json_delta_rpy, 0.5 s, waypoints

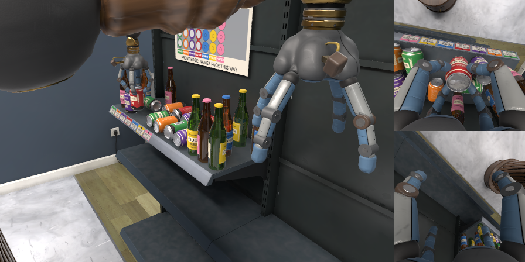R 503 -645 299, 0 0 -100, 0 100 0, 195, tips 0 -110 179, 109 0 179, 0 109 179, -109 0 179. L 641 405 139, 0 0 -100, -81 58 0, 59, tips 0 37 178, 40 0 178, 0 -41 178, -39 0 178. Base. Camera 81 -921 502, 53 76 -38, 82 -57 1

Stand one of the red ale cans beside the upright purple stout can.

{"right": {"position": {"x": 0.4, "y": -0.1, "z": -0.5}, "rotation": {"roll": -0.1, "pitch": -0.1, "yaw": 0.0}}, "left": {"position": {"x": -0.4, "y": 6.0, "z": -37.4}, "rotation": {"roll": -0.3, "pitch": -0.3, "yaw": -8.2}, "grip": 0.23, "thumb": {"thumb_x": 0.0, "thumb_y": -23.0, "thumb_z": -11.0}, "index": {"index_x": -35.0, "index_y": 1.0, "index_z": -18.0}, "middle": {"middle_x": -1.0, "middle_y": 35.0, "middle_z": -17.0}, "ring": {"ring_x": 35.0, "ring_y": 0.0, "ring_z": -18.0}}, "base": {"forward": 0.0, "left": 0.2, "turn_left": 0.0}}
